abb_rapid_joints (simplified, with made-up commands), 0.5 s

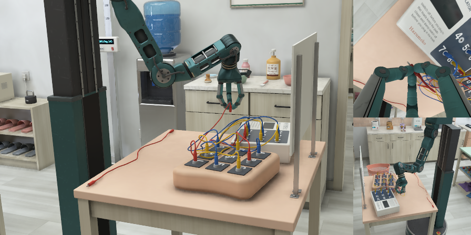R joints -29 19 99 36 -108 111, 407 234 152, 5 -8 -100, 37 -92 10, 3, tips 0 -5 147, 10 6 150, -10 6 150. Torso joints 795. Base. Camera 910 -1449 552, -39 89 -24, 92 39 -4
MoveAbsJ [-28.8,18.7,99.2,36.2,-108.4,111.2], v10, fine, tool0;
g_MoveTo 2.9;
Set_thumb [0.0,-5.2,147.1];
Set_index [10.3,6.0,149.9];
Set_middle [-10.4,6.0,149.8];
Set_torso [794.7];
Set_base [0.0,0.0,0.0];

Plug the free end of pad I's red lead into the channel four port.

MoveAbsJ [-30.8,38.7,66.2,7.5,-104.0,104.4], v300, fine, tool0;
g_MoveTo 0.0;
Set_thumb [0.0,-4.3,146.6];
Set_index [-0.6,0.0,142.9];
Set_middle [0.2,0.3,143.2];
Set_base [0.1,0.0,0.0];
